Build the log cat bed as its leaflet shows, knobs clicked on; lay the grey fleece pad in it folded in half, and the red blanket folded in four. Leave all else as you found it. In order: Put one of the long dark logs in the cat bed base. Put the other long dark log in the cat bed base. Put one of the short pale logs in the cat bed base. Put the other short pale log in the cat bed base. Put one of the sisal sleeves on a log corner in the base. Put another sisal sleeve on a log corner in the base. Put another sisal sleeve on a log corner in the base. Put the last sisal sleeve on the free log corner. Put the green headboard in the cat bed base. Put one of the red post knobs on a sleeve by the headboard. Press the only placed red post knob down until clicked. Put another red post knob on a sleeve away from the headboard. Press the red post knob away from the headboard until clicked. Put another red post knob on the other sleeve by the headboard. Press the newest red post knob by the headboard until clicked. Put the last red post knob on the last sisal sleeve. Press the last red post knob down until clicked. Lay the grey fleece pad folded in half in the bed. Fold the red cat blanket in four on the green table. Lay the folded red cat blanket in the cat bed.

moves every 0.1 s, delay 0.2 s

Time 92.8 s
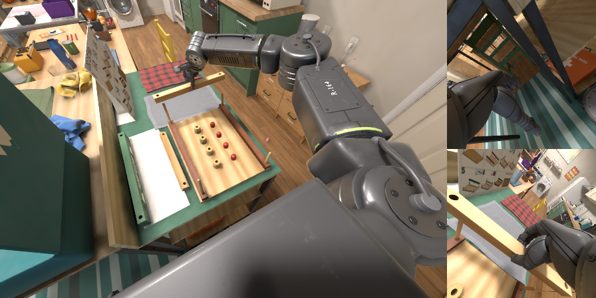C555 R467595402497600503452496588020t513523604i520555606m505555605r492536547l481535543e543543339 L417674218500600500545500411080t513510603i518411604m503410605r489410602l476412586e413573152

R503513503500502500500
R502513501
R501511500
R501506499
hold
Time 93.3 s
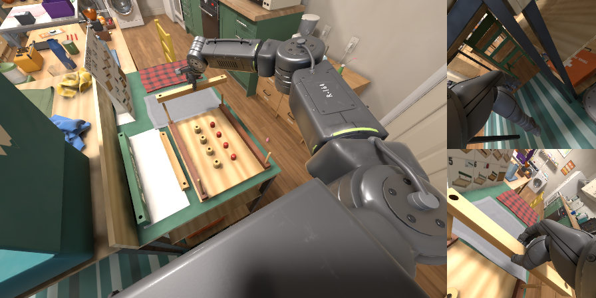C555 R468599404497600503457496590020t513523604i520555606m505555605r492536547l481535543e541545339 L417674218500600500545500411080t513510603i518411604m503410605r489410602l476412586e413573152

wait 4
R501501499
R501502499
R502502498500499501500
R502502498
R502502498
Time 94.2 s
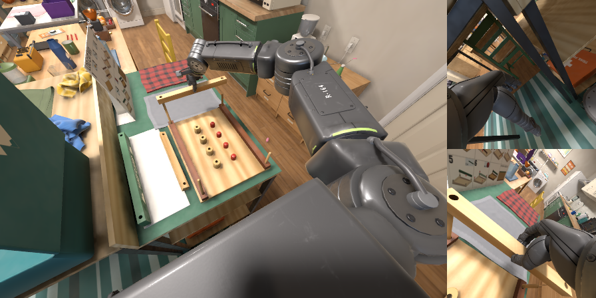C555 R468600404497600504457496590020t513523604i520555606m505555605r492536547l481535543e541546339 L417674218500600500545500411080t513510603i518411604m503410605r489410602l476412586e413573152

R502503499499500501500
R502503499
R501504499
R501505499
R501506499
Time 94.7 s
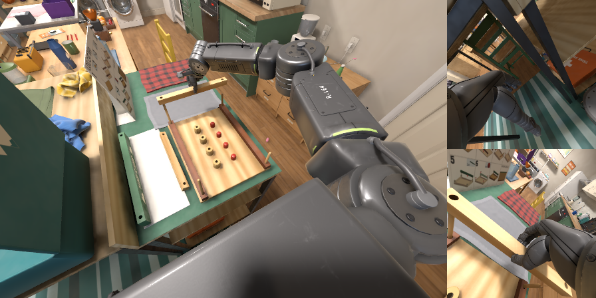C555 R469601404496600503456496590020t513523604i520555606m505555605r492536547l481535543e542546339 L417674218500600500545500411080t513510603i518411604m503410605r489410602l476412586e413573152

R501506499
R501506499
R501506499
R501506499
R501506499
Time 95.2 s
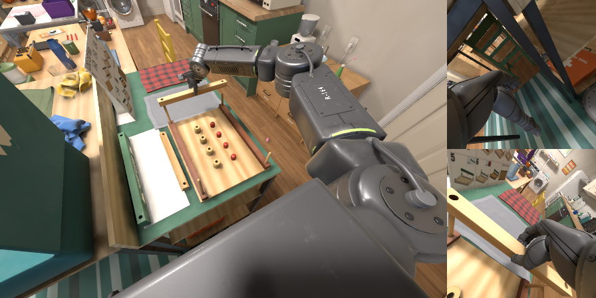C555 R469603404496600502456496590020t513523604i520555606m505555605r492536547l481535543e542547339 L417674218500600500545500411080t513510603i518411604m503410605r489410602l476412586e413573152

R501506499
R501506499
R501506499
R501506499
R501506500e498498500
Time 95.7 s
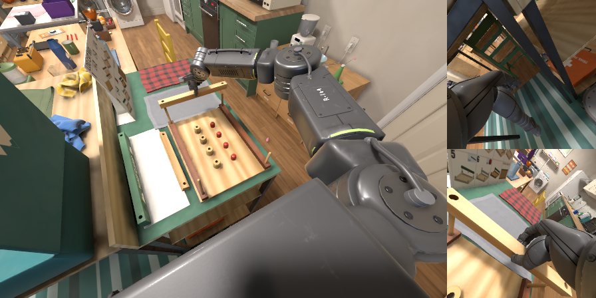C555 R469606404496600503456496590020t513523604i520555606m505555605r492536547l481535543e542549339 L417674218500600500545500411080t513510603i518411604m503410605r489410602l476412586e413573152

R501505500e498497500
R501505500
R501506499
R501507499
R501506499
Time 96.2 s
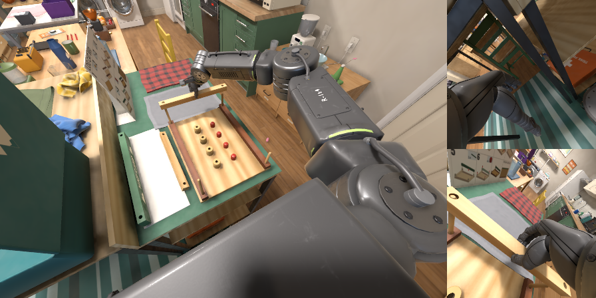C555 R469608404496600503456496590020t513523604i520555606m505555605r492536547l481535543e541549339 L417674218500600500545500411080t513510603i518411604m503410605r489410602l476412586e413573152

R501506499
R501506499
R501506499
R501506499
R501505499
